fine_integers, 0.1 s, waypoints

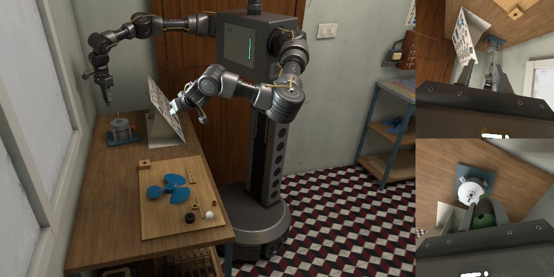R 652 -420 226, 0 0 -100, 21 -98 0, 33. L 530 114 326, 0 -78 -62, 100 0 0, 40. Base. Camera 1038 1063 842, -48 -71 -52, -82 57 -2
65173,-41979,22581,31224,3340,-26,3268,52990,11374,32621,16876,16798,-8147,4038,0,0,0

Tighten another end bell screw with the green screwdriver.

65158,-41823,22262,28976,-12118,-33,1964,52997,11402,32600,16889,16776,-8164,4038,-28,0,7
